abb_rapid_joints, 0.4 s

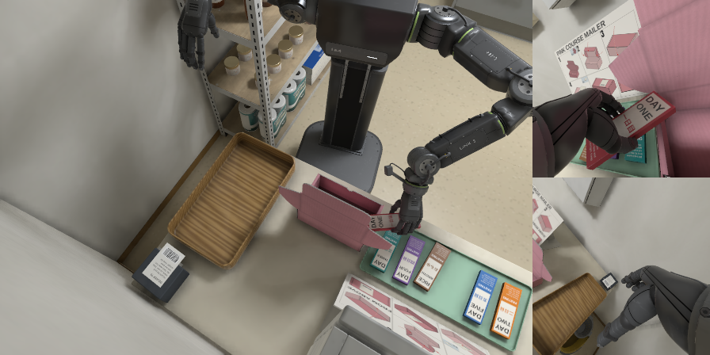R joints -11 138 39 84 123 -76 24, 486 -294 560, 0 0 -100, 100 0 0, 81, tips 13 -10 103, 18 89 104, 3 90 105, -11 90 102, -24 88 86. L joints 101 55 -121 106 45 -49 97, 580 244 128, 11 -19 -97, -95 -32 -5, 43, tips 14 -12 105, 18 -67 105, 3 -66 105, -10 -66 102, -24 -66 92. Torso joints 774. Base. Camera 1021 84 1162, -40 -21 -89, -33 94 -7
T_ROB_R: MoveAbsJ [-10.6,138.2,38.9,83.9,123.1,-76.3,24.0], vmax, fine, tool0;
T_ROB_R: g_MoveTo 80.6;
T_ROB_R: Set_thumb [12.5,-10.4,103.3];
T_ROB_R: Set_index [17.7,89.0,104.3];
T_ROB_R: Set_middle [3.3,89.6,105.3];
T_ROB_R: Set_ring [-10.5,89.9,102.2];
T_ROB_R: Set_little [-23.7,87.8,85.8];
T_ROB_L: MoveAbsJ [100.9,54.5,-120.9,106.4,45.4,-49.1,97.3], vmax, fine, tool0;
T_ROB_L: g_MoveTo 42.6;
T_ROB_L: Set_thumb [13.5,-11.5,104.7];
T_ROB_L: Set_index [17.8,-67.0,105.2];
T_ROB_L: Set_middle [3.1,-66.5,105.2];
T_ROB_L: Set_ring [-10.0,-66.0,101.9];
T_ROB_L: Set_little [-23.9,-65.8,91.9];
Set_torso [774.3];
Set_base [0.0,0.0,0.0];

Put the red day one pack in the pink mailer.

T_ROB_R: MoveAbsJ [-10.6,138.3,39.0,83.7,123.2,-76.4,23.8], vmax, fine, tool0;
T_ROB_L: MoveAbsJ [101.5,44.4,-120.8,105.7,50.0,-40.5,87.0], vmax, fine, tool0;
T_ROB_L: g_MoveTo 27.7;
T_ROB_L: Set_thumb [12.2,-30.2,101.1];
T_ROB_L: Set_index [17.6,-56.8,104.0];
T_ROB_L: Set_middle [3.3,-60.3,104.0];
T_ROB_L: Set_ring [-9.7,-63.2,101.5];
T_ROB_L: Set_little [-22.9,-64.9,91.9];
Set_torso [773.2];
Set_base [0.1,-0.2,0.0];
